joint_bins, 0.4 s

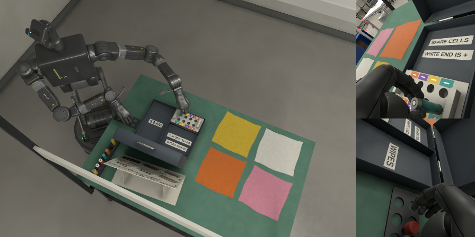R joints 60 -17 -93 85 24 -84 75, 319 256 843, 0 0 -100, 89 46 -1, 45, tips 15 17 124, 21 77 125, 4 77 126, -12 77 122, -27 79 109. L joints -9 61 25 90 60 -62 -5, 409 612 896, 3 7 -100, -99 -15 -4, 13, tips 15 -32 124, 24 -59 126, 6 -61 125, -10 -43 56, -22 -42 51. Torso joints 311. Base. Camera 1252 338 2564, -43 12 -90, 30 95 -1

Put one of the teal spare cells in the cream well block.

128 128 128 128 128 128 128 119 128 128 128 128 128 128 128 128 128 128 128 128 128 128 128 114 120 135 150 99 136 139 0 128 128 128 128 128 128 128 128 128 128 128 128 128 128 128 128 128 128 128
